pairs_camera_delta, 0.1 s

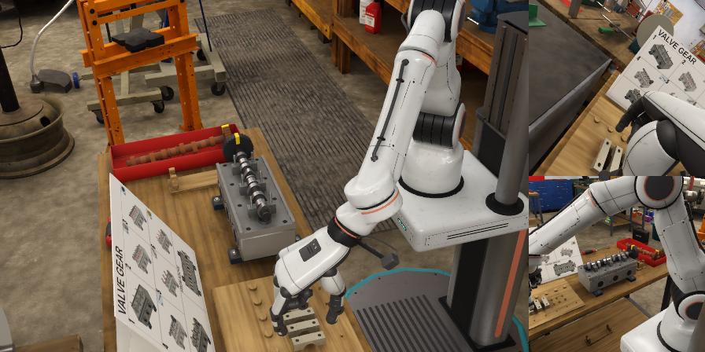R 82 282 1154, 5 83 56, -97 18 -17, 51, tips 21 17 176, 21 116 178, 9 62 105, -14 57 94, -30 55 85. Base. Camera 958, -5 -83 -56

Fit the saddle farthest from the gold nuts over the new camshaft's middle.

position x=+2 y=+16 z=+10 grip=-1 thumb thumb_x=+0 thumb_y=-1 thumb_z=+0 index index_x=+0 index_y=-1 index_z=+0 middle middle_x=+0 middle_y=+0 middle_z=+0 ring ring_x=+0 ring_y=+0 ring_z=+0 little little_x=+0 little_y=+0 little_z=+0 | base forward=+0 left=+0 turn_left=+0.0
